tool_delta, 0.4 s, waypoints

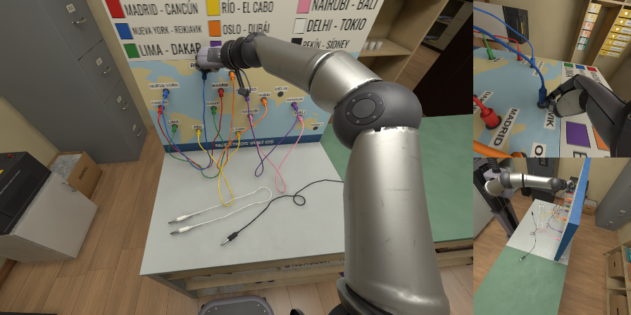R -95 246 569, -26 62 74, -96 -27 -11, 0, tips 12 37 102, 14 47 104, 6 36 59, -9 34 53. Base. Head -6 49. Camera 609, 0 75 66, 100 0 0

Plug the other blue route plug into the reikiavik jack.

R503501497501501499516t500481502i499514501m499500504r500500502 B500500500
